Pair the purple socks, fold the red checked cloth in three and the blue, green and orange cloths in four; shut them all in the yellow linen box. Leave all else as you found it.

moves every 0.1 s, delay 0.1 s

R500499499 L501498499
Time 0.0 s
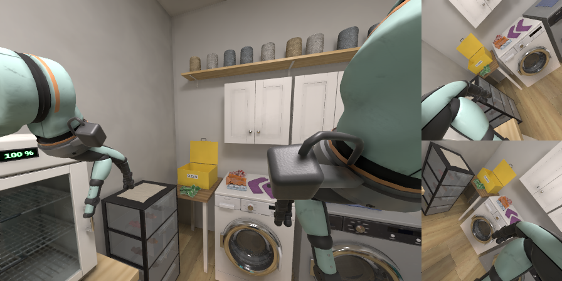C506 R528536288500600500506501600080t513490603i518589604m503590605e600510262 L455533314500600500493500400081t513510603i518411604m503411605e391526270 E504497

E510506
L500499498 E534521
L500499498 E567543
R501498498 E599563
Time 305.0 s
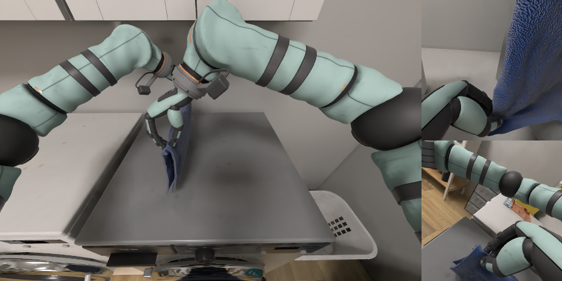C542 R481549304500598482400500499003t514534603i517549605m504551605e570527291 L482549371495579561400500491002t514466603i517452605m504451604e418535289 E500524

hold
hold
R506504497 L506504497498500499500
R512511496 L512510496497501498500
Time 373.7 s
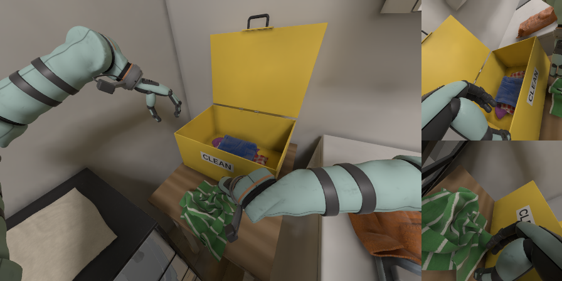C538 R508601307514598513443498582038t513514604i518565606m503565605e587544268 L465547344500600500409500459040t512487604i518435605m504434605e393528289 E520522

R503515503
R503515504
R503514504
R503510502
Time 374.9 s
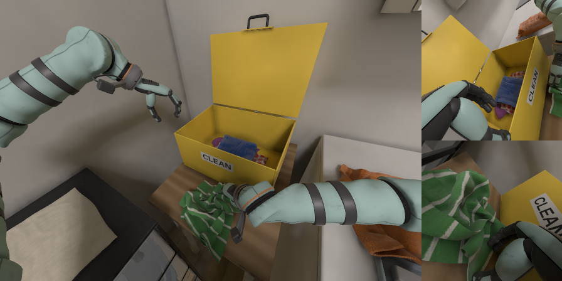C538 R510613310513598516442495581044t512511604i518568606m503568605e589554267 L465547344500600500409500459040t512487604i518435605m504434605e393528289 E520522

hold
hold
R501501499
R501503499
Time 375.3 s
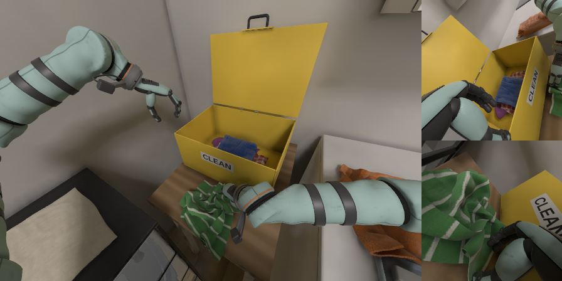C538 R510613310513598516442495581044t512511604i518568606m503568605e589555267 L465547344500600500409500459040t512487604i518435605m504434605e393528289 E520522

hold
R500500499
hold
R501500499
R501501499
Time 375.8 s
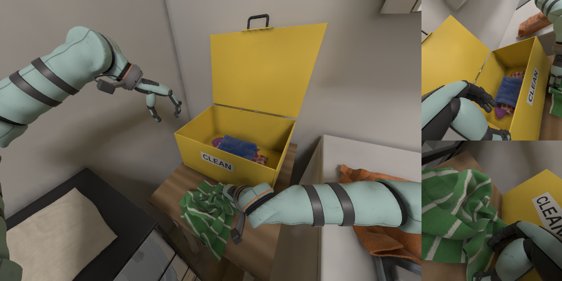C538 R510615311513598515442495581044t512511604i518568606m503568605e589556268 L465547344500600500409500459040t512487604i518435605m504434605e393528289 E520522

Rt501499501
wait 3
R501502499t501500500
Rt501505500i500497500m500498500
Rt501510498i500494499m501496499
R501501500t502515498i500490499m501495499
R501501500m500495499
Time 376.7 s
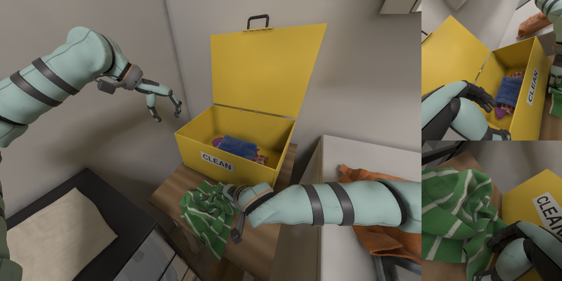C538 R510615311513598515442495581038t512515604i518564605m503566605e588555268 L465547344500600500409500459040t512487604i518435605m504434605e393528290 E520522

Rt502513498i500492499m500494499
Rt500495502i500503501m500499501
R500500499t500491502m500500501
R501501499i500504501m500500501
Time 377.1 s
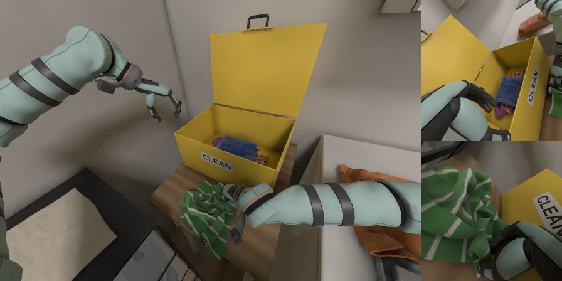C538 R510615311513598515442495581022t513525603i518559605m504561605e589556267 L465547344500600500409500459040t512487604i518435605m504434605e393528289 E520522

Rt500490501
Rt500494501i500498500m500497500
Rt501501500i500497499m500499499
Rt501506499i500494499m500498499
Rt501510498i500492498m500498499
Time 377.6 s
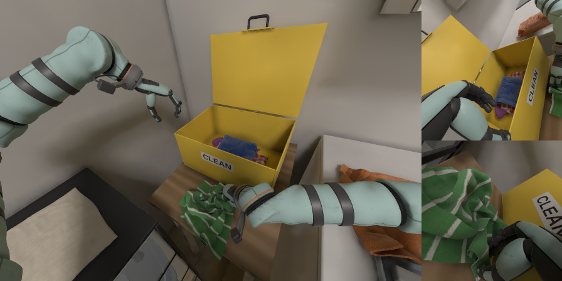C538 R510615311513598515442495581024t512523604i518559605m504560605e589556268 L465547344500600500409500459040t512487604i518435605m504434605e393528289 E520522

R501501499t501511498m500497500
Rt502511497i500493498m500496499
R500500499t501507498
R500501499t500501500i500498500m500498500
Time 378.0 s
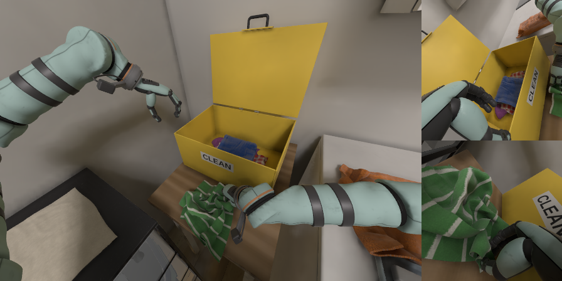C538 R510615311513598515442495581007t513534601i518551603m504556604e589556267 L465547344500600500409500459040t512487604i518435605m504434605e393528289 E520522

Rt500496502i500502501m500500501
R501501498t500494502i500503502
Rt500495502
R501502499t500495502
Rt500495502i500503501
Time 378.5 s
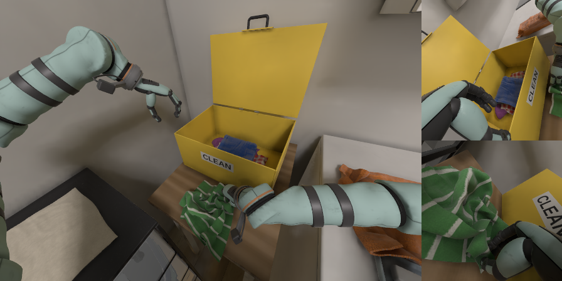C538 R510615311512598516442494581008t513532602i517550604m504556605e589556268 L465547344500600500409500459040t512487604i518435605m504434605e393528290 E520522

Rt500494502i500504502
Rt500493502m500499501
Rt500492502
R501502499t500494502i500503501
Rt500498501i500501501
Rt501504499i500497499m500498498
Rt501508498i500495498m500496498
R501502499t501509497i500494498
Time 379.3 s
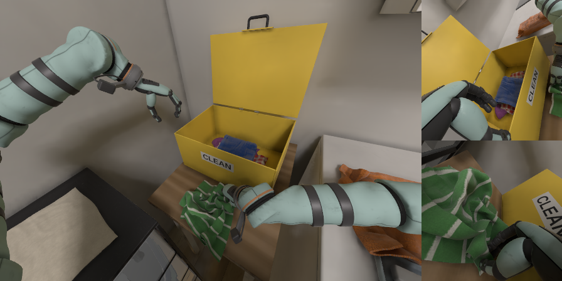C538 R510615311513598516442494581008t513531603i517549604m504554605e589556268 L465547344500600500409500459040t512487604i518435605m504434605e393528290 E520522

R501501498t501509497i500494498m500497499
R501501498
Rt501507497m500498499
Ri500494498
R501502499t501507497
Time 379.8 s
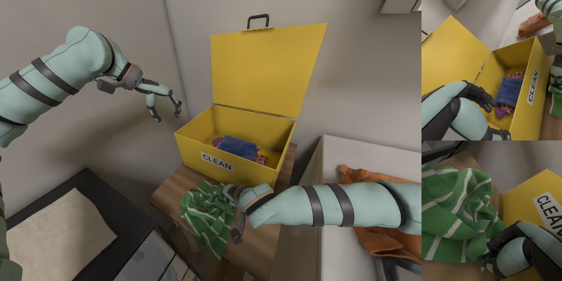C538 R510615311512598516442494581001t513535602i517548603m504551603e589556267 L465547344500600500409500459040t512487604i518435605m504434605e393528289 E520522

Rm500498500
hold
hold
R501503498t501508497
hold
R501502498m500498499
Ri500493498
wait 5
R501497498
R502495497
R503493498t501506498i499495498m500498500
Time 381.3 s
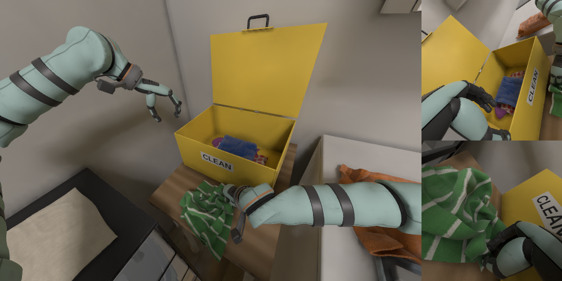C538 R510615311512598516442494581001t513535602i518548604m504550604e589556267 L465547344500600500409500459040t512487604i518435605m504434605e393528289 E520522

R502490498t500501500i499498500m500500501
R502489498t500500501i500499500m500501501
R502490498i500498500
R501490498t500502500m500499500
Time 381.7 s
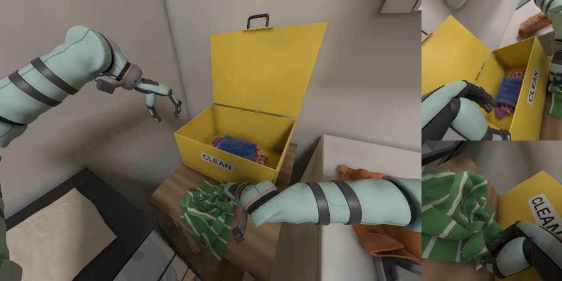C538 R511611310513598516442494581002t513534602i517548604m504550604e590554267 L465547344500600500409500459040t512487604i518435605m504434605e393528289 E520522

R502490497
R508492494499499500500i500497499
R513494492499498501500
R514495490499497501500t500503499
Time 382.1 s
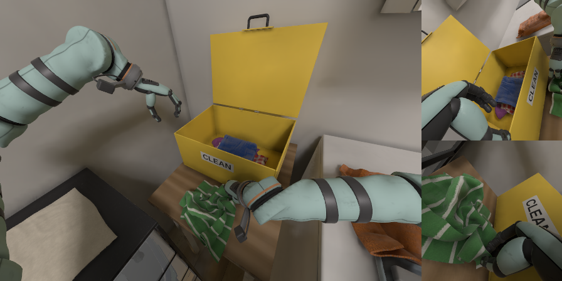C538 R512608309513598515442495581001t513534603i518547605m503550605e592551266 L465547344500600500409500459040t512487604i518435605m504434605e393528289 E520522

R515495490498497500500
R514495490498497500500
R514494490498497500500
R515494490498497500500
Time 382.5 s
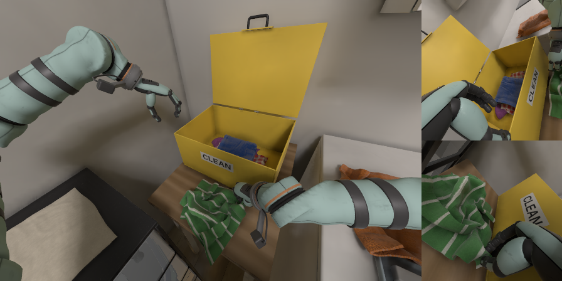C538 R518606305511598514438496578001t513534603i518547604m503550605e599549262 L465547344500600500409500459040t512487604i518435605m504434605e393528289 E520522

R514495491499497500500
R514495491499497500500
R515495490498498500500
R515495490498498500500
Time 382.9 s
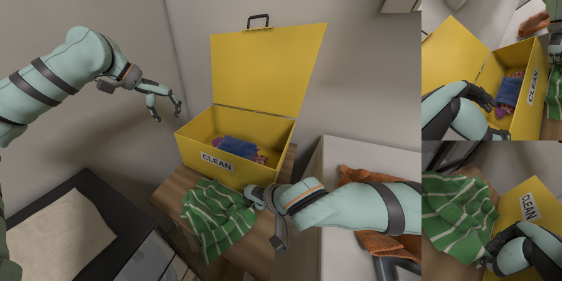C538 R525604301510599512434498575001t513534603i518547604m503550605e605547257 L465547344500600500409500459040t512487604i518435605m504434605e393528289 E520522

R514495490498497500500
R514495490498497500500
R513495491498497500500
R508496494
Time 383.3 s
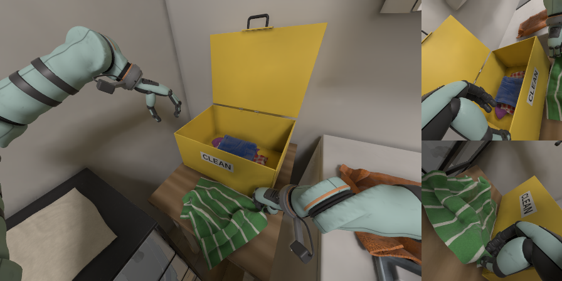C538 R531603297510599510431500573001t513534603i518547604m503550605e611544251 L465547344500600500409500459040t512487604i518435605m504434605e393528289 E520522

R503498497
hold
hold
hold
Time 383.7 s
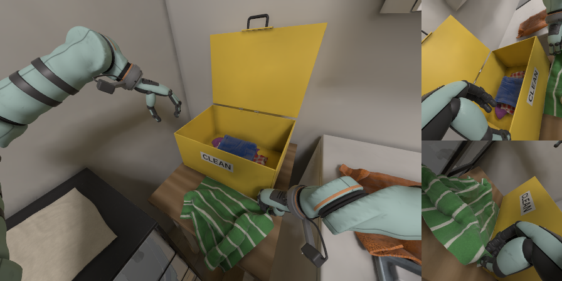C538 R533602296510599509430500572001t513534603i518547604m503550605e613543249 L465547344500600500409500459040t512487604i518435605m504434605e393528289 E520522

hold
hold
R501499500
hold
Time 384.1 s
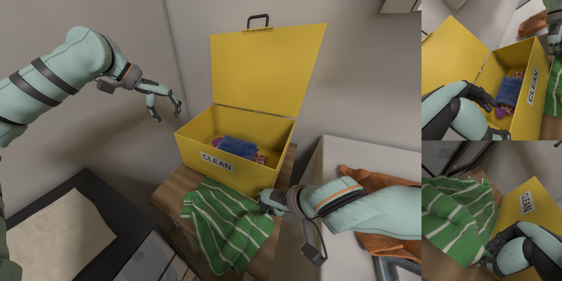C538 R533602296510599509430500572001t513534603i518547604m503550605e613543249 L465547344500600500409500459040t512487604i518435605m504434605e393528289 E520522

hold
hold
hold
R500498498 L502506490503506501500i500499500m500499500
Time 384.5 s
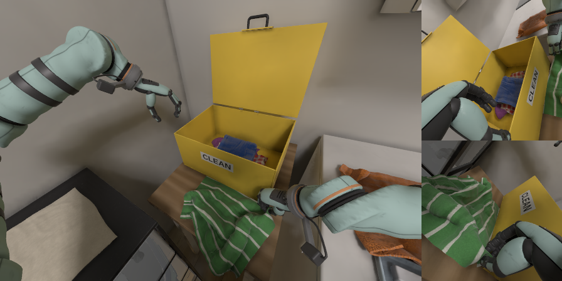C538 R533602296510599509430500572001t513534603i518547604m503550605e613543249 L465547344500600500409500459040t512487604i518435605m504434605e393528289 E520522

R499498497 L504515481505513501500t501501500i500498500
L504517478506515502500m500499500
R499499498 L504517478506515502500t500502500m500498500
R500499498 L504517478506515501500
